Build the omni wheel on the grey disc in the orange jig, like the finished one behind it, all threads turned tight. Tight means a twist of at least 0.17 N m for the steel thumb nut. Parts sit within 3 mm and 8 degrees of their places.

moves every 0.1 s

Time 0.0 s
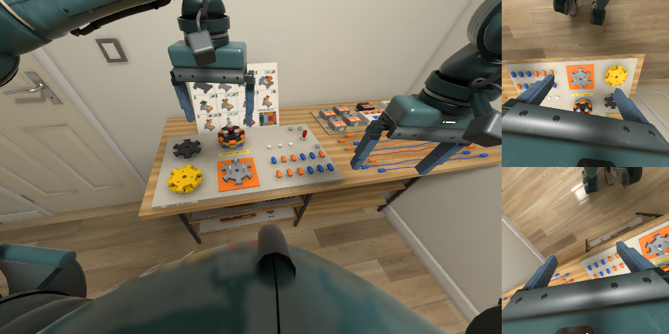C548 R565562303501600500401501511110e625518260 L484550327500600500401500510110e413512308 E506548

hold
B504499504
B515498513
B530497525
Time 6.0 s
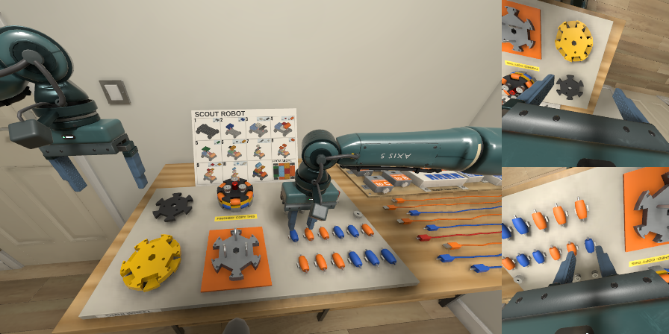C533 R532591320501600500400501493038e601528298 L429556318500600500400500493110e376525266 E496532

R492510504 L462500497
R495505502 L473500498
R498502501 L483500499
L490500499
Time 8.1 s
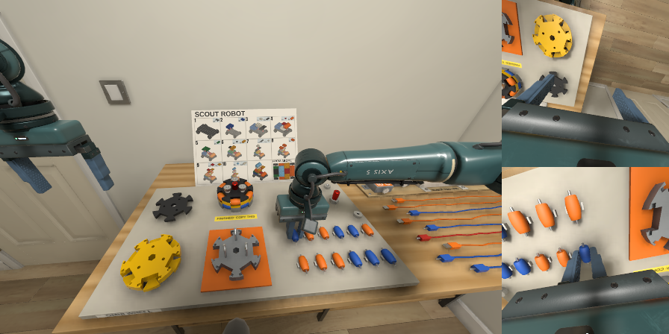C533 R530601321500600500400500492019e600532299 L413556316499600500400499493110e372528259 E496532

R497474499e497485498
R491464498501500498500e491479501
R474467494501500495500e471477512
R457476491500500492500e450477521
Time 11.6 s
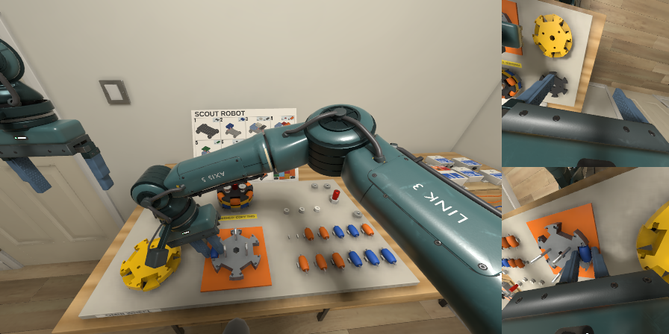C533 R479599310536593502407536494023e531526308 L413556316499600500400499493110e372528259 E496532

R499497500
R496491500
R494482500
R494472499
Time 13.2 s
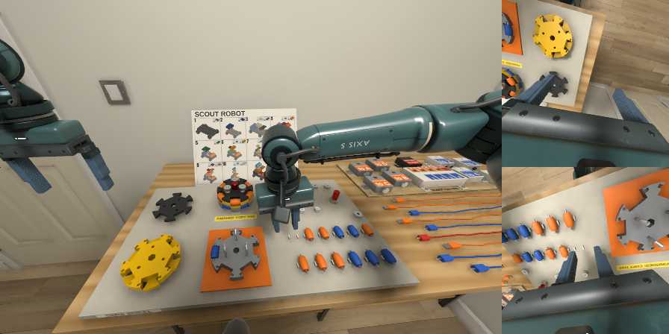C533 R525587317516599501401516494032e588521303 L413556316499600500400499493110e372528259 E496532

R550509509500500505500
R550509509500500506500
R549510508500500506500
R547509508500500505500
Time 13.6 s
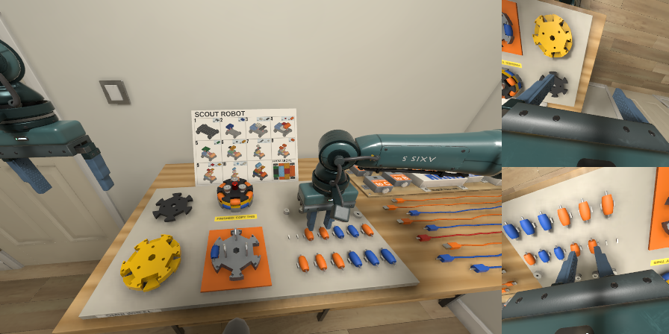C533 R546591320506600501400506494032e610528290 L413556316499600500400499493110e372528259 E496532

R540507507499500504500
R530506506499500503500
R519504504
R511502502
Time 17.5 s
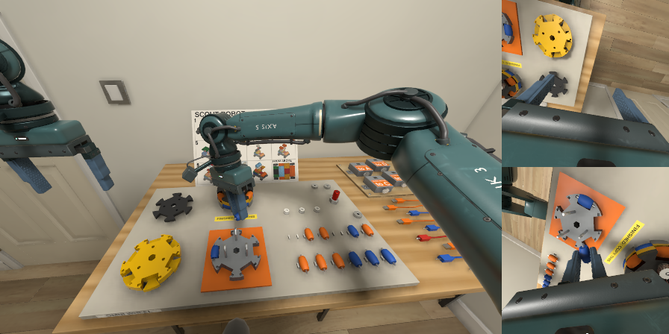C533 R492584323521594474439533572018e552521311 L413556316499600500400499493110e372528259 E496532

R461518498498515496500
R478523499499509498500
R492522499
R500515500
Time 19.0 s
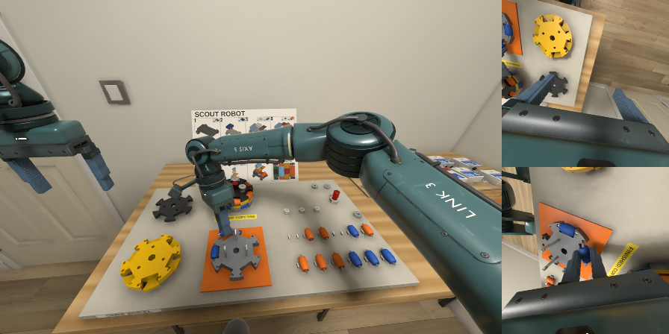C533 R484596322521593471448536578018e541530312 L413556316499600500400499493110e372528259 E496532

R501508498500500499500
R500506500
hold
hold
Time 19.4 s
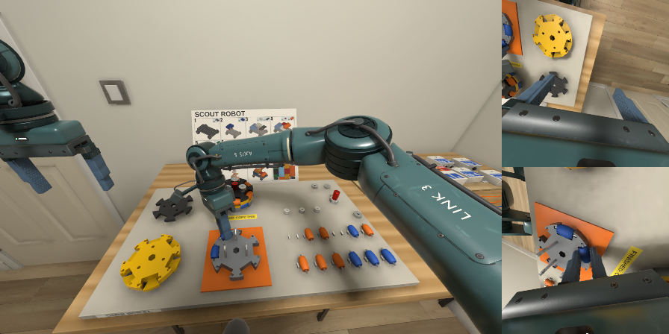C533 R485599321521593471449536578018e541531312 L413556316499600500400499493110e372528259 E496532

R500500500
hold
R500500500500500500510
R500500500500500500505
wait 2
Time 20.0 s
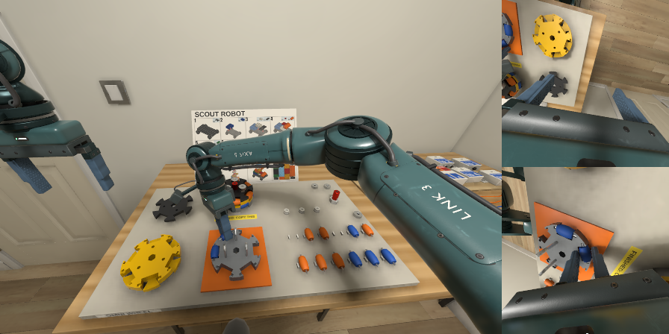C533 R485599321521593471449536578023e541531312 L413556316499600500400499493110e372528259 E496532

R500499500
R499494502
R497486504
R496476505
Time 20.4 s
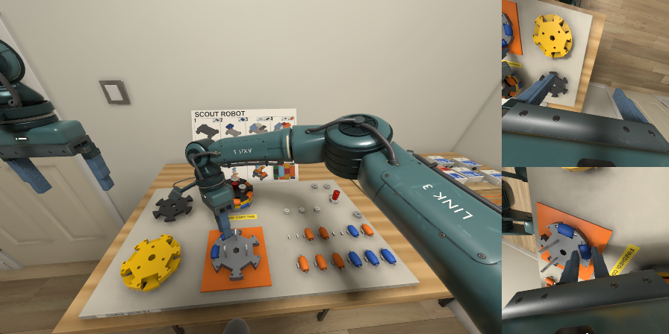C533 R484596322521593471449536578023e541530312 L413556316499600500400499493110e372528259 E496532

R499468505500499501508
R513470501501494502500e516479497
R530478497502489504500e535478499
R543491493503485505500
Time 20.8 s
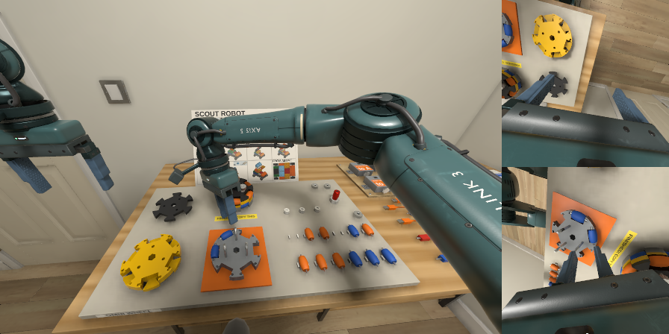C533 R490584322521594474441533574031e548522311 L413556316499600500400499493110e372528259 E496532

R549502490503482506500
R551507488503481506500
R550508489503481506500
R551508489503481506500e556500486
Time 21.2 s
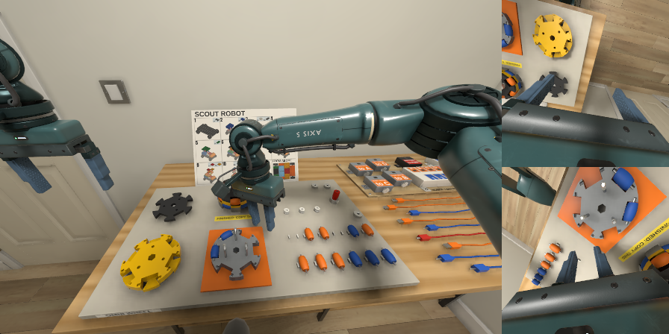C533 R511586317517597484420523555031e573520308 L413556316499600500400499493110e372528259 E496532

R551508488502481505500
R550507488502482505500
R551508489503482506500
R551508489503481506500
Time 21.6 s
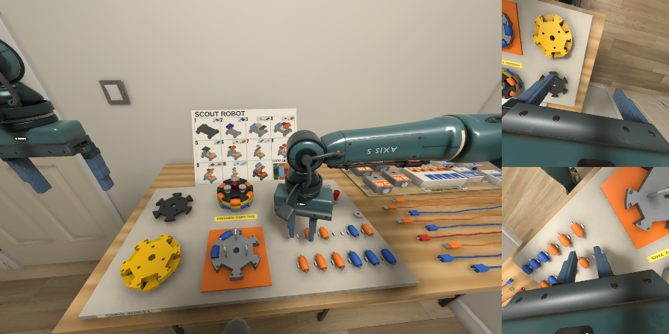C533 R533590312511599493406513531031e599523298 L413556316499600500400499493110e372528259 E496532

R550508488503481505500e553515459
R549507488503482505500e548517453
R546506489503484505500e543519449
R537505492502487503500
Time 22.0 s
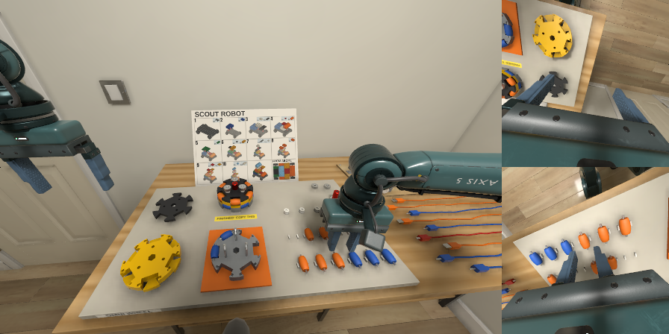C533 R554593306503600499400503505031e621531277 L413556316499600500400499493110e372528259 E496532

R526504494501490502500
R516503496500494501500
R509501498500497501500
R504500500
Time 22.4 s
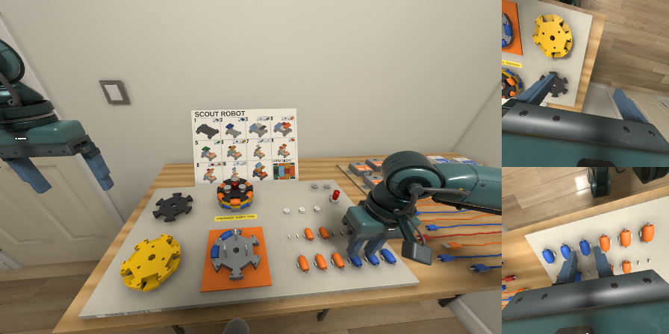C533 R562594304500600500400500494031e627536267 L413556316499600500400499493110e372528259 E496532

R501500500
hold
hold
hold
R500505501
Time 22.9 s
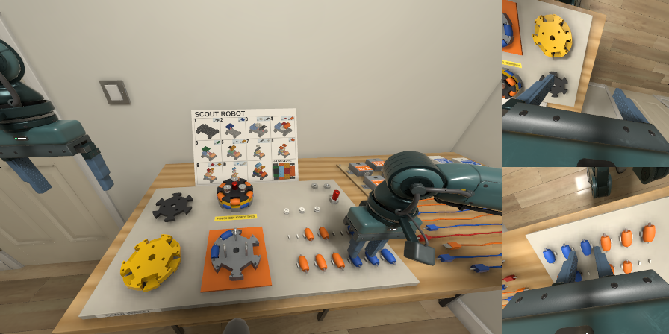C533 R562594304500600500400500494031e627536267 L413556316499600500400499493110e372528259 E496532

R500511501500499500500
R499514501
R499515501500499500500
R500512500500499500500
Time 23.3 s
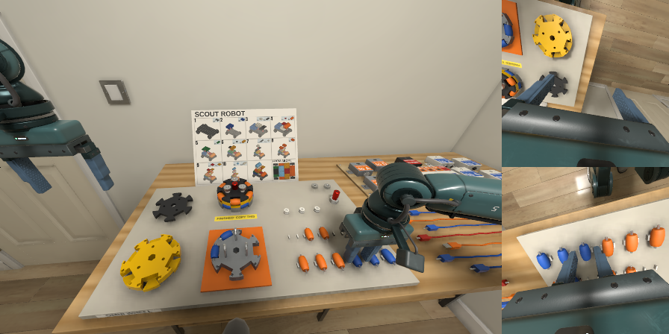C533 R562601304501600500400501493031e627537268 L413556316499600500400499493110e372528259 E496532

R500507500
R500503500
R500501501500500500478
hold
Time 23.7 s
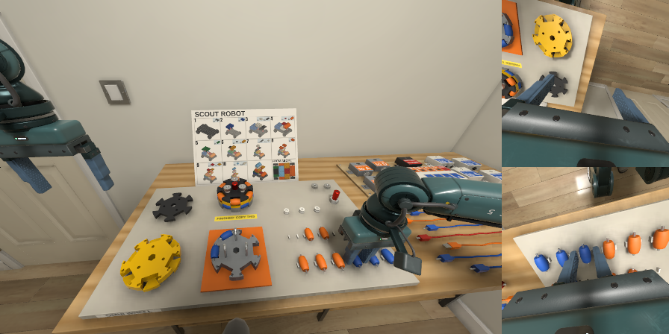C533 R562602305500600500400500492026e627538268 L413556316499600500400499493110e372528259 E496532

hold
hold
R501499500
R501494500
R500487500501499499500
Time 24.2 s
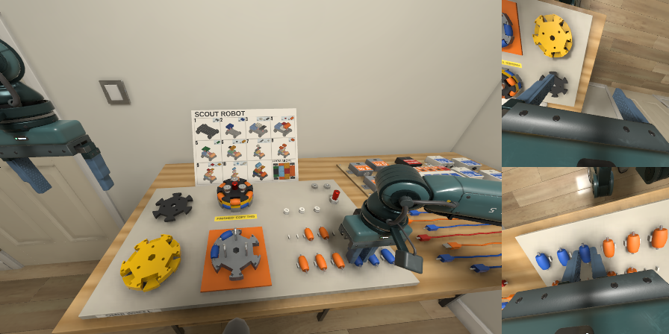C533 R562600305501600500400501492018e627537268 L413556316499600500400499493110e372528259 E496532

R495477499501498499500
R487471498501495498500
R469477496502489497500e481477529
R453488494503483495500e466473547
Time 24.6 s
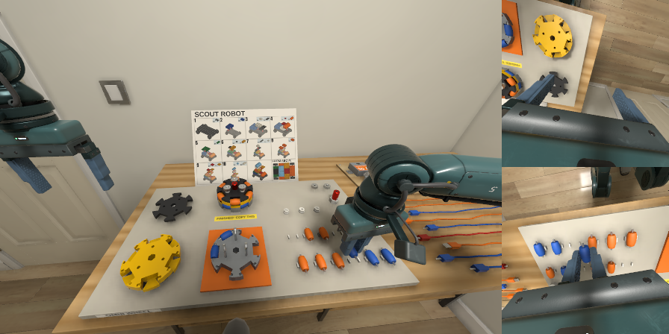C533 R553590304505600504402505480018e623531274 L413556316499600500400499493110e372528259 E496532

R446496493504479493500e452473555
R443501492504478494500e442477554
R443503492504479494500e435480548
R443503493504479494500e430484541
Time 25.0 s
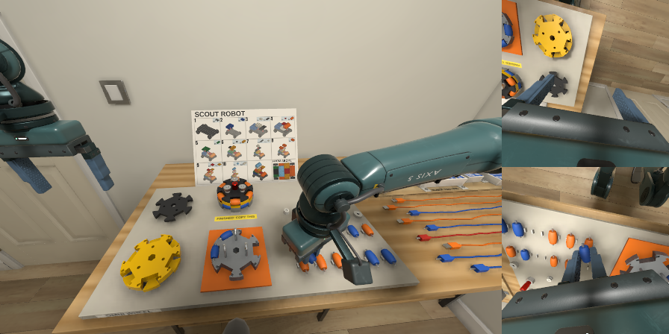C533 R529590301513598513415518451018e598521297 L413556316499600500400499493110e372528259 E496532

R443503493505478494500e427488532
R443503493505478495500e426492523
R442502493504479495500e427495515
R443502494504479494500
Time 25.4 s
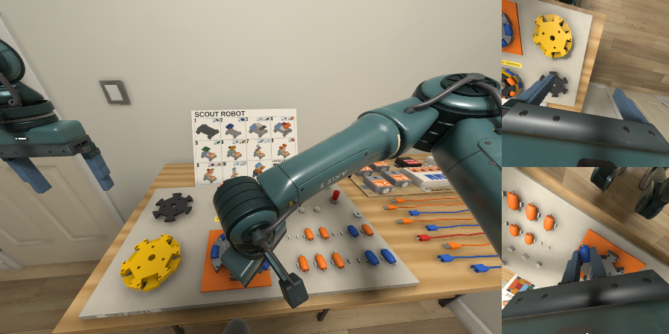C533 R504591298517596524437529428018e566517309 L413556316499600500400499493110e372528259 E496532

R448502494504480494500
R456502495504483495500
R468503497503488497500
R480505499502492499500
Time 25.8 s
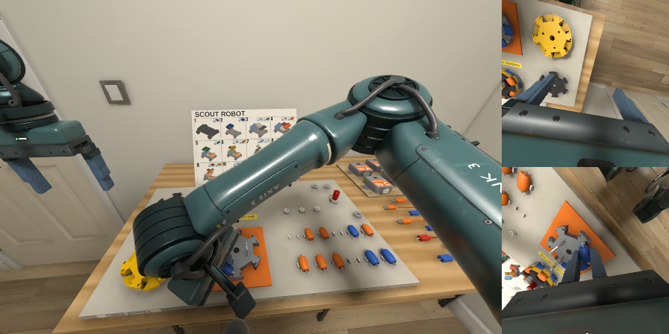C533 R487592297517593533457537418018e543517308 L413556316499600500400499493110e372528259 E496532

R491506501
R498505502500498500500
R500503502
hold
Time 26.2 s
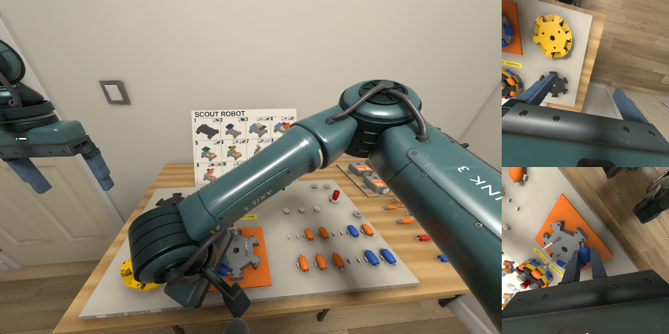C533 R485594297516593534459537417018e540518308 L413556316499600500400499493110e372528259 E496532

hold
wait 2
R501504502
R502508504
R502509504
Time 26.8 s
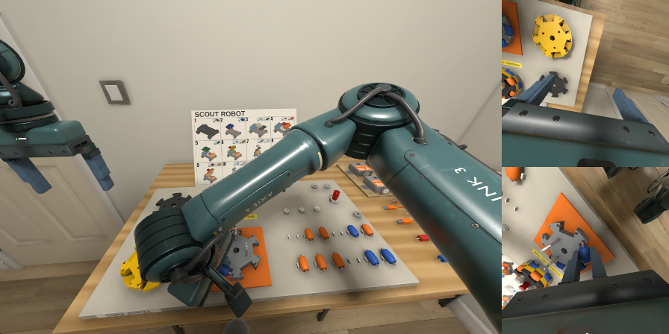C533 R486597298516593533459537417018e541519309 L413556316499600500400499493110e372528259 E496532

R501509503
R501508501
R500505500
R500503500
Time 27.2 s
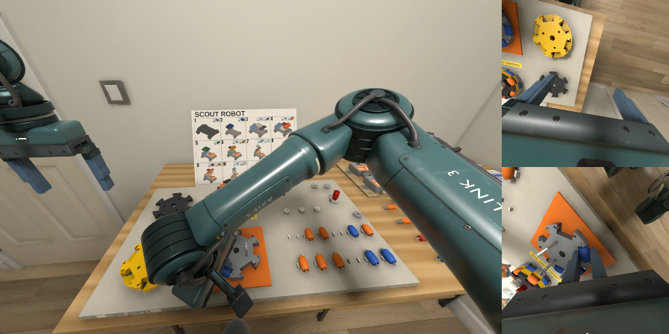C533 R486599299516593533459537417018e541521309 L413556316499600500400499493110e372528259 E496532

R500501500
hold
hold
R500500500500500499510
R500500500500500499505
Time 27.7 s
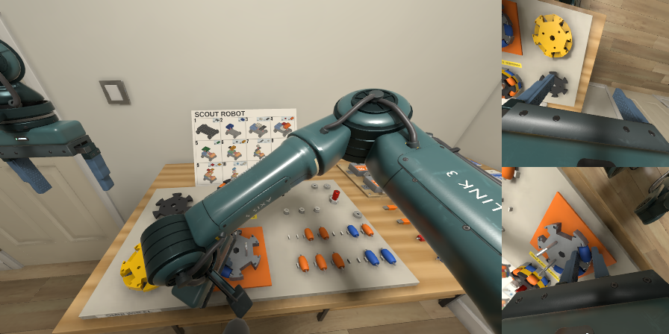C533 R486600299517593533459537417026e540521309 L413556316499600500400499493110e372528259 E496532

hold
hold
R499497499
R498491497
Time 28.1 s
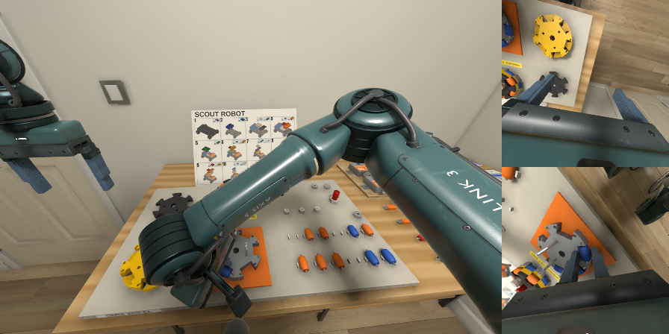C533 R486599299517593533459538417023e540521309 L413556316499600500400499493110e372528259 E496532

R499483495499501501509
R502476492498502501500
R515480493494507504500
R537492499489513508500
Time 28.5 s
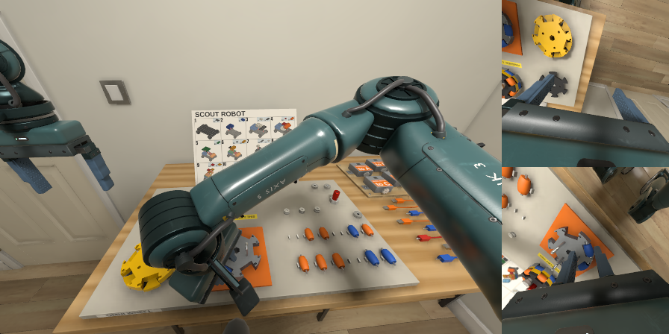C533 R488591296516594529454533417032e545517309 L413556316499600500400499493110e372528259 E496532

R553501504485518511500e583511505
R558503505484520512500e593517495
R556503504487519510500e586517484
R553503505492518506500
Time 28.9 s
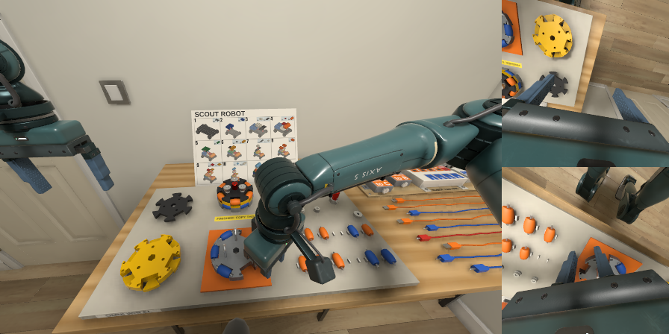C533 R515592297502600504427504432032e582524307 L413556316499600500400499493110e372528259 E496532

R552503507496518503500
R552502508498518501500
R552502509500518500500
R552502509500517499500e546509459
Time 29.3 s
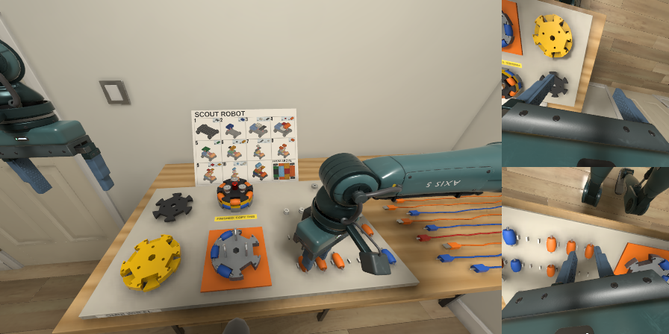C533 R537593300500600501411500454032e608530292 L413556316499600500400499493110e372528259 E496532

R553502508500517499500e541510455
R552502508500517499500e538514453
R551502508500517499500e531516454
R549502507500517499500e524514456
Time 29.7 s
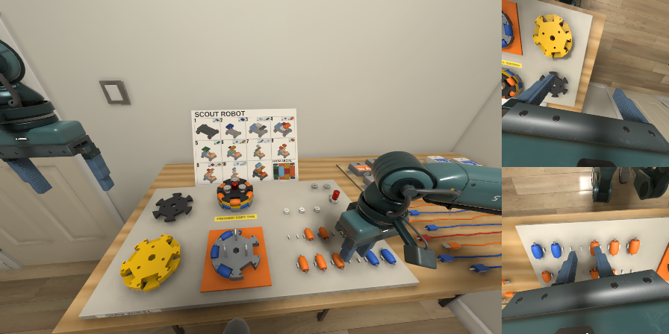C533 R560594303500600500402500478032e625535272 L413556316499600500400499493110e372528259 E496532

R542502506500514499500
R531501505500510500500
R520501503500507500500
R512501502500504499500
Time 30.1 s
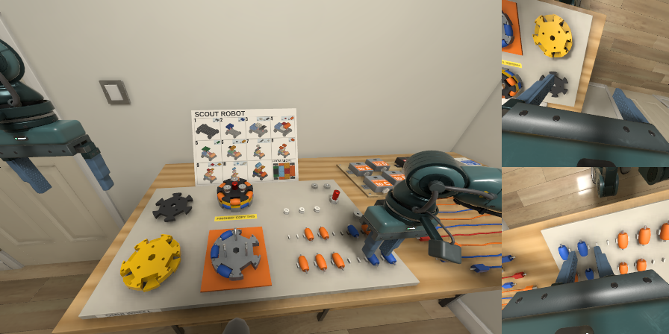C533 R572594304500600500400500492032e630540259 L413556316499600500400499493110e372528259 E496532

R506500501500502499500
hold
hold
hold
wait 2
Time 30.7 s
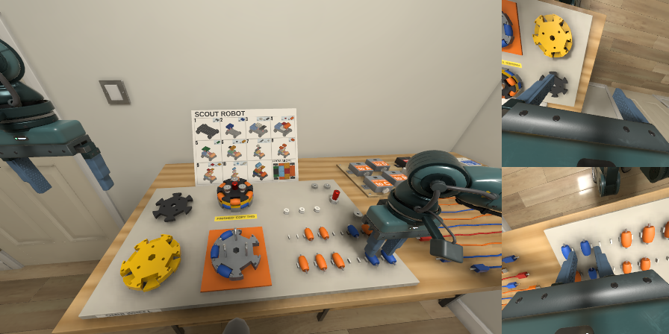C533 R573594305501600500400501493032e631540258 L413556316499600500400499493110e372528259 E496532

R500505501
R500511501
R500514501
R500515501500499500500
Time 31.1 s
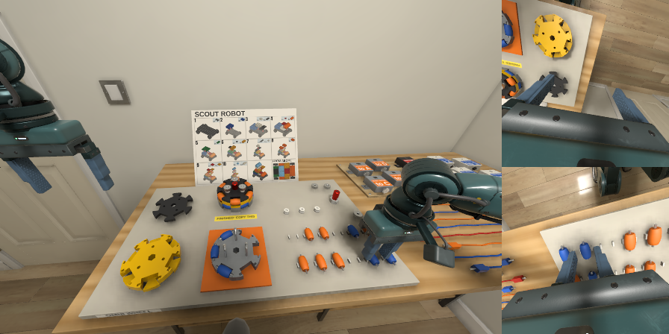C533 R573598305501600500400501493032e630541258 L413556316499600500400499493110e372528259 E496532

R500512501
R500508501
hold
R500501500500500500478
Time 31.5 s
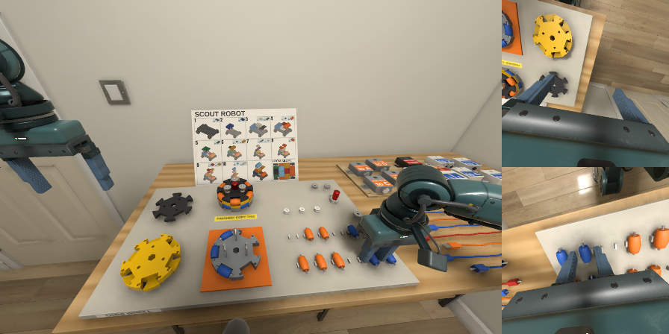C533 R573602305501600500400501493032e630541259 L413556316499600500400499493110e372528259 E496532

hold
hold
hold
R501499500
R501494500
